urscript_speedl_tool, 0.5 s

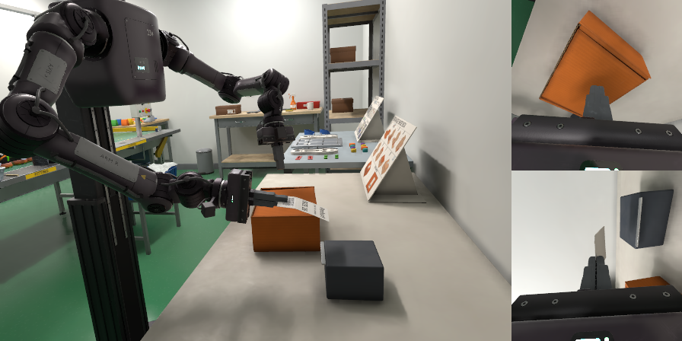R 41 245 711, 98 15 -14, -14 99 2, 0. L 61 240 1039, 8 94 -34, 91 7 41, 0. Base. Camera 1224, -2 23 97, 100 7 0

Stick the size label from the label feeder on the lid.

speedl(in_tool([-0.220, 0.028, -0.047, 0.01, -0.04, -0.01]), a=5) # right
rq_move(255) # right
speedl(in_tool([-0.117, -0.008, 0.045, 0.05, 0.13, 0.47]), a=5) # left
rq_move(254) # left
set_base([0.000, 0.000, 0.000])
